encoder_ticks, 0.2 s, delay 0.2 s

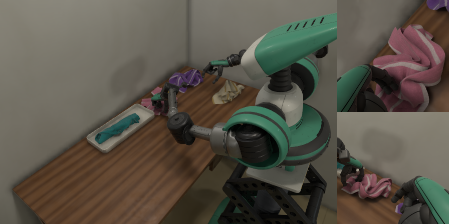R joints 66 103 -74 120 123 -16 -14, 475 -332 938, 24 42 -87, 93 14 33, 32, tips 15 14 125, 15 79 125, 6 44 74, -10 40 66, -22 39 60. L joints 77 -2 -79 53 41 -56 43, 641 -110 807, 2 0 -100, -94 33 -2, 42, tips 15 -19 124, 24 -75 125, 6 -76 125, -10 -40 67, -21 -39 60. Torso joints 222. Base. Camera -70 814 1708, 46 -63 -62, -83 -56 -4
2804,3219,1207,3412,3447,1862,1884,32,15,14,125,15,79,125,6,44,74,-10,40,66,-22,39,60,2926,2027,1149,2647,2513,1412,2532,42,15,-19,124,24,-75,125,6,-76,125,-10,-40,67,-21,-39,60,222,0,0,2048

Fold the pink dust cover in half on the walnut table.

2803,3218,1206,3412,3447,1862,1883,32,15,14,125,15,79,125,6,44,74,-10,40,66,-21,40,59,2935,2021,1097,2644,2480,1406,2661,41,15,-19,124,24,-75,125,6,-75,125,-10,-40,66,-22,-40,59,222,0,0,2048
